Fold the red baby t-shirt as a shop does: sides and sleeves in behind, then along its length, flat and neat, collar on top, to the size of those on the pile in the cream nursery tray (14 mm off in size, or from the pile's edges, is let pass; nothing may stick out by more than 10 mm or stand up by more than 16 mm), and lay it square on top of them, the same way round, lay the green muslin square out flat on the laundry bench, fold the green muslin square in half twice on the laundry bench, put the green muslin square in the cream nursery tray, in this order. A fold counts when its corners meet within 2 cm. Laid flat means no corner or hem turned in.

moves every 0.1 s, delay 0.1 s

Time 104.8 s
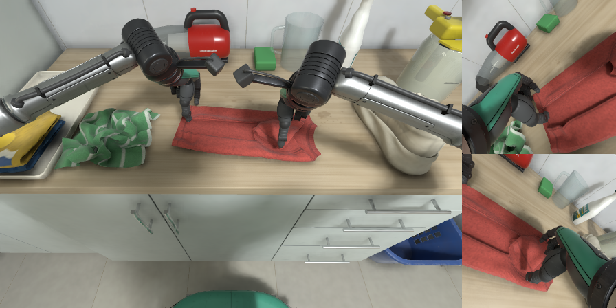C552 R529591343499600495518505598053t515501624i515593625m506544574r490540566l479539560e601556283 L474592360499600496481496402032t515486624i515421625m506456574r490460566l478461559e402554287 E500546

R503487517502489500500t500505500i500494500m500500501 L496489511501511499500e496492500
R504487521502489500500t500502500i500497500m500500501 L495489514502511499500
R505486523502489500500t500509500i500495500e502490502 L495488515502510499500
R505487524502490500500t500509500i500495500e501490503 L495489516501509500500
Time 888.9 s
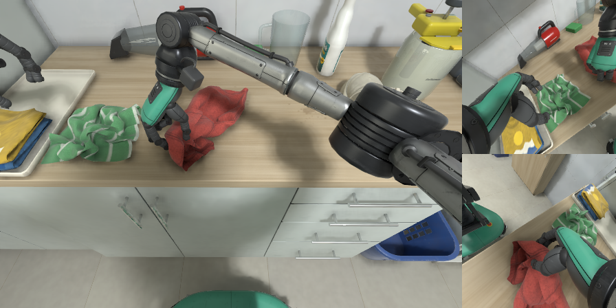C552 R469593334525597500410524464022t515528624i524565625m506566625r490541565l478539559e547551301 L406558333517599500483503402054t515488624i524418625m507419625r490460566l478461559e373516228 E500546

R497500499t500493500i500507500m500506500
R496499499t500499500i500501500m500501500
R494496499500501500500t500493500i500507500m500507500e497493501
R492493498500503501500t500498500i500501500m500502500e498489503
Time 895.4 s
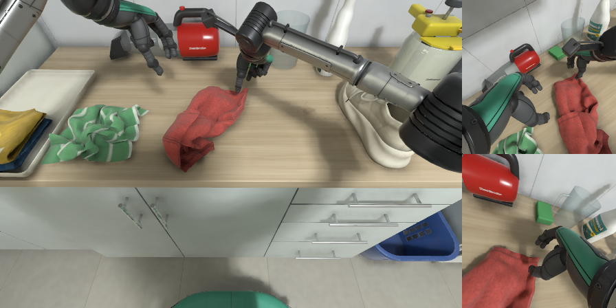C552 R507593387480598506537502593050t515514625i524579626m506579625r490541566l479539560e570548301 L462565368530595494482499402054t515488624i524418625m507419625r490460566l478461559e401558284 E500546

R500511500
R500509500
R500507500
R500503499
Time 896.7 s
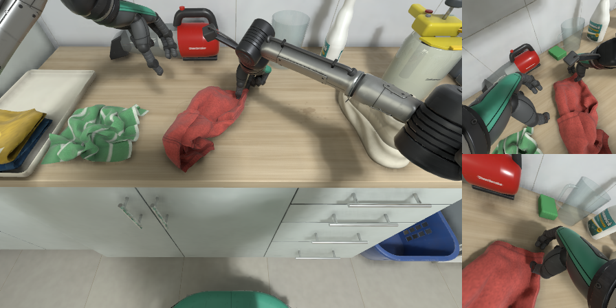C552 R507599386479598505537504593033t516526623i523573625m506574624r490541563l479539557e569551300 L462565368530595494482499402054t515488624i524418625m507419625r490460566l478461559e401558284 E500546

R499500497t500512497i500492499m500492499
R498499497499500501500t501510498i500492499m500492499r500500497l500500498e502497501
R499499497t501509498i499493499m500493499r500500497l500500498
R499499497t501507498i499494499m500494499l500500498
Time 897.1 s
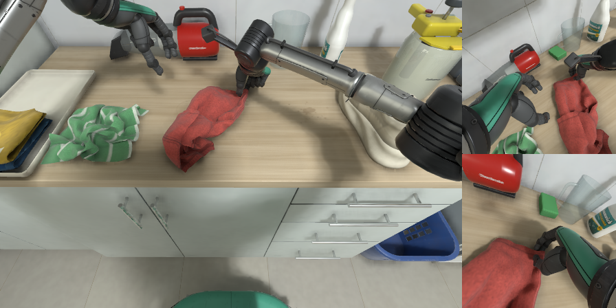C552 R506599385479598504537505593008t516541620i523563623m506564622r491541560l479540555e570551300 L462565368530595494482499402054t515488624i524418625m507419625r490460566l478461559e401558284 E500546

R499499497t500506498i500495499m500495499r499501498l500501498
R499499496t500505499i500495499m500495500r499501498
R498499496t500506499i500494499l500501499
R498499496501500500500t500507498i499493499m500495499r500501499l500501499
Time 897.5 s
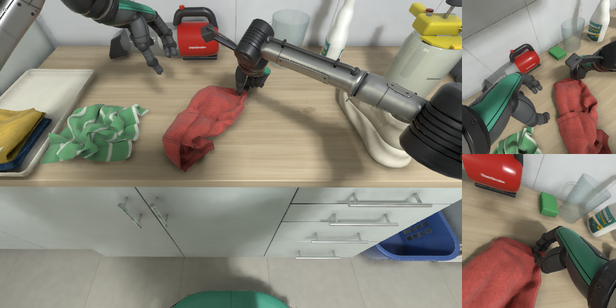C552 R506598383478598503537505593000t517545619i523559623m506558622r490541557l479541552e571550300 L462565368530595494482499402054t515488624i524418625m507419625r490460566l478461559e401558284 E500546

R499500497501500499500t500509497i499492498m500494498
R499500497501500499500i499492498r500502499
Rt501510496m499494498
Rt501511496i499492498
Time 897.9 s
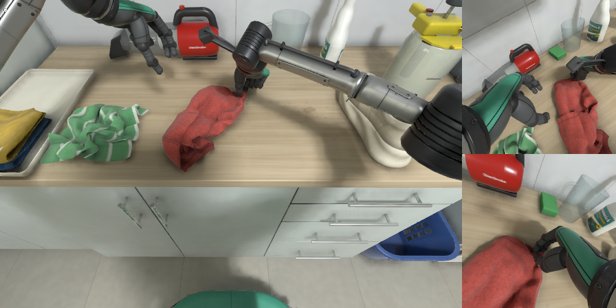C552 R505598382479598505537504593000t516545620i523557624m507557623r490542556l478542551e571551300 L462565368530595494482499402054t515488624i524418625m507419625r490460566l478461559e401558284 E500546

Rm499493498
Rt501512495i498491497
hold
Rt501513495i498491497m500493497
hold
hold
Rt501514494i499490496m500492496
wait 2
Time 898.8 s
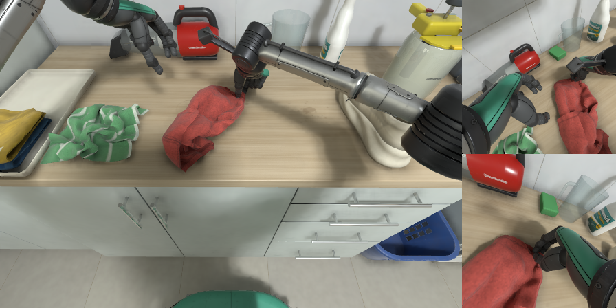C552 R505598382479598505537503593000t516545622i524556625m506555624r490543556l478542551e571551300 L462565368530595494482499402054t515488624i524418625m507419625r490460566l478461559e401558284 E500546

hold
Rt501514494
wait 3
R500496498501499500500
R501491497502497499500
R501487497502496499500
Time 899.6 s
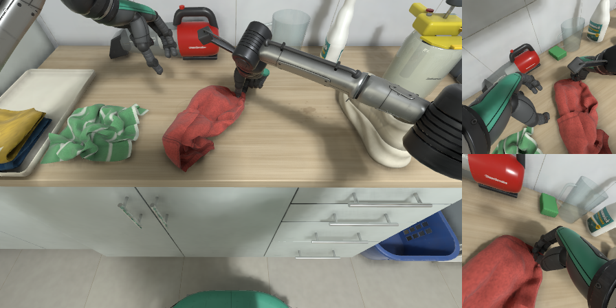C552 R505597381479598506536502593000t516545622i524554624m506555624r490543556l478542551e572551300 L462565368530595494482499402054t515488624i524418625m507419625r490460566l478461559e401558284 E500546

R500486497502496500500
R500486497502495500500
R501486497502495499500
R501487497502496499500
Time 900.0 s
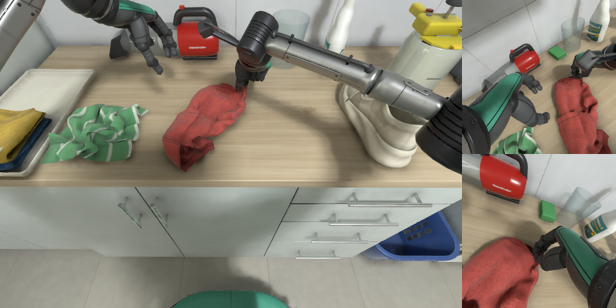C552 R505591380480598507530499595000t516545622i524554624m506555624r490543556l478542551e575549299 L462565368530595494482499402054t515488624i524418625m507419625r490460566l478461559e401558284 E500546

R501490498502497499500
R500494499501498500500
hold
hold
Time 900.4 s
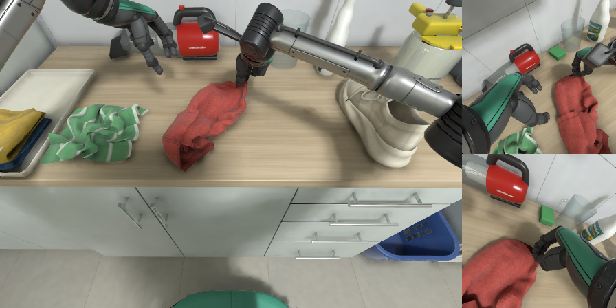C552 R506588380480598509526497597000t516545622i524554624m506555624r490543556l478542551e577548299 L462565368530595494482499402054t515488624i524418625m507419625r490460566l478461559e401558284 E500546

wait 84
R501499499
R503495499501499500500 L499500498501500499500
R505492499502499500500 L498501497
R506489498503498500500 L497501496500500499500
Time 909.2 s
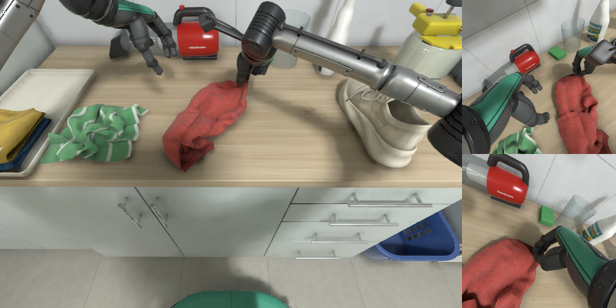C553 R506586379480598509525496597000t516545622i524554624m506555624r490543556l478542551e578547299 L461565368531595495482500402054t515488624i524418625m507419625r490460566l478461559e400558283 E500546

R507487497503498500500e511493497 L497500496500500498500
R508485498503498500500 L497501495500500498500
R508484497503497500500 L497501495500500498500
R509484496504497500500 L497501495501500498500
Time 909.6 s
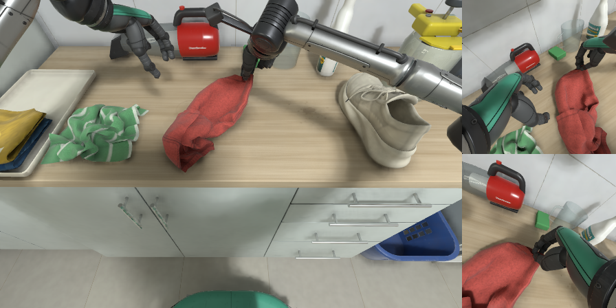C552 R509581379480597513522491597000t516545622i524554624m506555624r490543556l478542551e583545298 L460566366533594495482501402054t515488624i524418625m507419625r490460566l478461559e398559281 E500546

R509482496504497500500 L497502495501500498500
R509481496504497500500 L496502494500500498500
R510480496504497500500 L496501494500500497500
R510479496504497500500 L496501494
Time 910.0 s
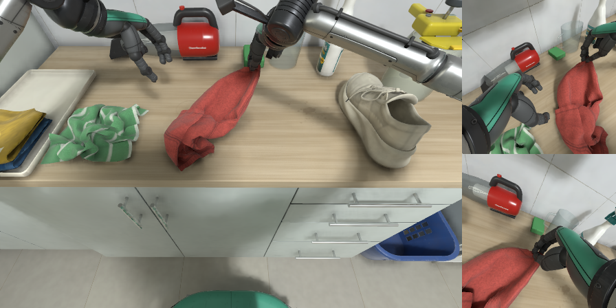C552 R513573377479596519518485597000t516545622i524554624m506555624r490543556l478542551e588544295 L459567364536593496482502402054t515488624i524418625m507419625r490460566l478461559e396560278 E500546

R510478495505497500500 L496502494501500498500
R510478494505497500500e514491493 L495502494501500497500
R509477494505497500500e514490492 L495502493500501497500e491499490
R508477494506497499500 L496502493500501497500
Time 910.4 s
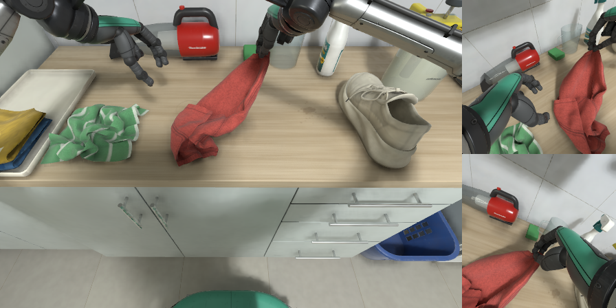C552 R518563375479594525513477597000t516545622i524554624m506555624r490543556l478542551e595541292 L457568361540592497482504402054t515488624i524418625m507419625r490460566l478461559e393561274 E500546

R508477493506497499500 L496501494
R509476492506497500500 L495502494500500498500
R508476492506497500500 L496501494501500497500
R507477491506497500500 L496502494501500497500
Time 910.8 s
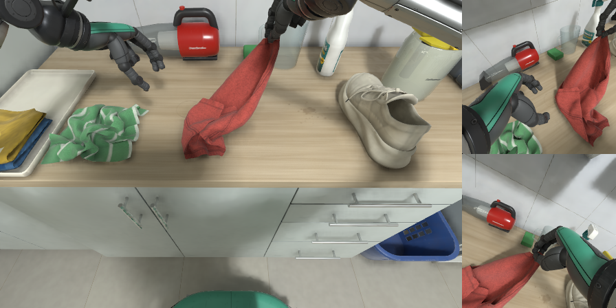C552 R521553372478592533509468594000t516545622i524554624m506555624r490543556l478542551e600538288 L455568359543590497482505402054t515488624i524418625m507419625r490460566l478461559e390561270 E500546

R506477490506497500500 L495502494500500498500
R506478490506498499500 L496502494500500498500
R506478491505498499500 L496502494500500498500
R505479491505498500500e509492492 L497501495500500497500
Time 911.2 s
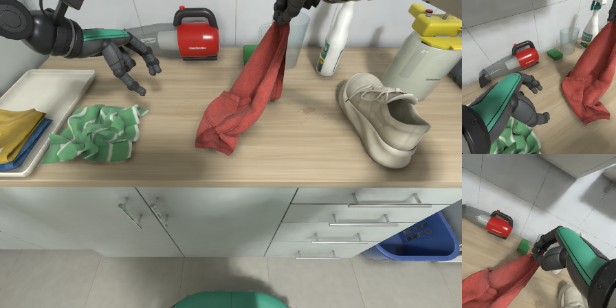C552 R524543368477589541505459591000t516545622i524554624m506555624r490543556l478542551e605536285 L453570356546589498482507402054t515488624i524418625m507419625r490460566l478461559e387561266 E500546

R504480491505497500500 L497501495
R504482492504498500500 L497501496501500498500
R504483492504498500500 L497501496
R503485493503498500500 L497501496500500499500
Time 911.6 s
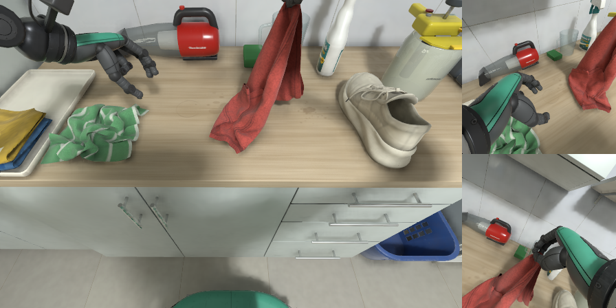C552 R526535365476586546502453588000t516545622i524554624m506555624r490543556l478542551e608533281 L452570354549587499483508402054t515488624i524418625m507419625r490460566l478461559e385562263 E500546

R503488494503499500500 L498501497500500499500
R501493496
R500497499
hold
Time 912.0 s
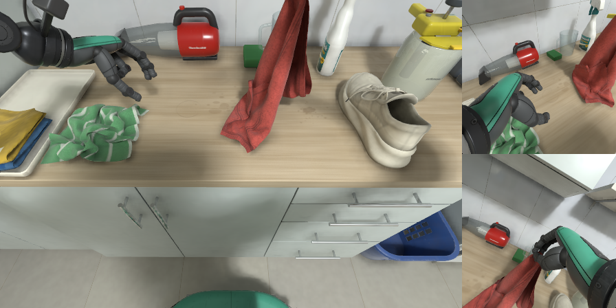C552 R527530363475584549501450587000t516545622i524554624m506555624r490543556l478542551e610532280 L451570353550587499483509402054t515488624i524418625m507419625r490460566l478461559e384561261 E500546

hold
hold
hold
hold
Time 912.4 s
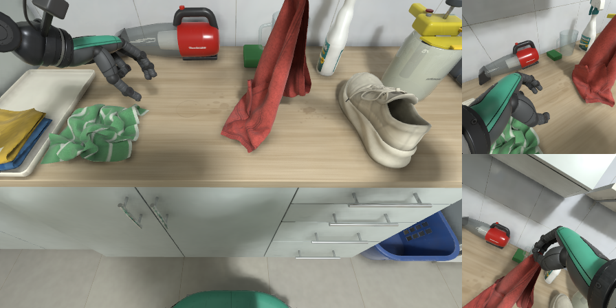C552 R527530363475584549501450587000t516545622i524554624m506555624r490543556l478542551e610532280 L451570354550587499483509402054t515488624i524418625m507419625r490460566l478461559e384561261 E500546

hold
hold
hold
hold
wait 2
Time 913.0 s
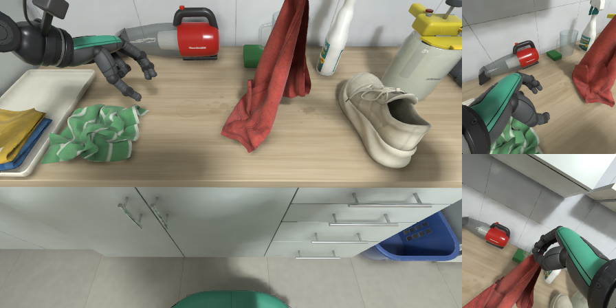C552 R527530363475584548501450587000t516545622i524554624m506555624r490543556l478542551e610532280 L451570354550587499483509402054t515488624i524418625m507419625r490460566l478461559e384561261 E500546

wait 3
R496500507499500499500 L501499500500501500500
R491501514 L502499501500502500500
R488503518498500500500 L503499502500503501500
R488504519497500500500 L504499502500503501500
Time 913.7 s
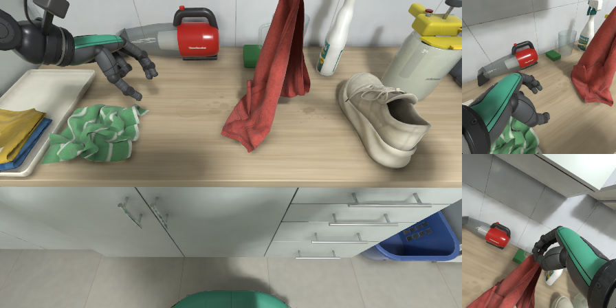C552 R524531367476585547500451587000t516545622i524554624m506555624r490543556l478542551e607532282 L452570354550587498481509402054t515488624i524418625m507419625r490460566l478461559e385562261 E500546

R489505519497500500500 L504499502500503501500
R489506517498500500500e487498511 L505498502500503502500
R490508515498500500500 L505498503500503502500
R491510512497500501500 L505498503500503502500
